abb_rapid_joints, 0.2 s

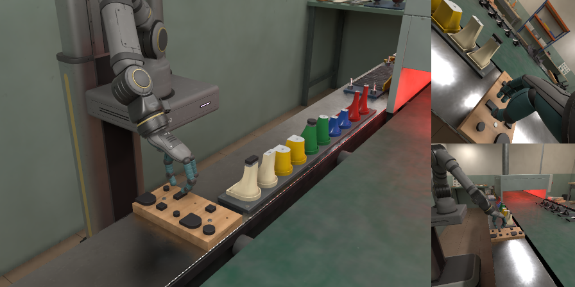R joints 69 33 26 109 42 21 -87, 429 -271 811, -1 0 -100, 100 0 -1, 21, tips 12 22 104, 20 56 105, 5 56 105. Torso joints 483. Base. Camera 966 -828 1277, -56 70 -44, 78 62 0
MoveAbsJ [69.1,32.8,25.6,109.3,41.6,20.9,-86.8], vmax, fine, tool0;
g_MoveTo 21.5;
Set_thumb [12.4,22.2,104.1];
Set_index [20.4,56.2,105.0];
Set_middle [5.1,56.4,105.3];
Set_torso [482.5];
Set_base [0.0,0.0,0.0];

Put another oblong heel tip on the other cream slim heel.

MoveAbsJ [69.3,35.3,26.1,108.8,41.7,19.2,-88.1], vmax, fine, tool0;
g_MoveTo 20.4;
Set_thumb [12.1,22.8,104.1];
Set_index [20.2,55.7,105.0];
Set_middle [5.1,55.8,104.9];
Set_base [-0.1,-0.1,0.0];
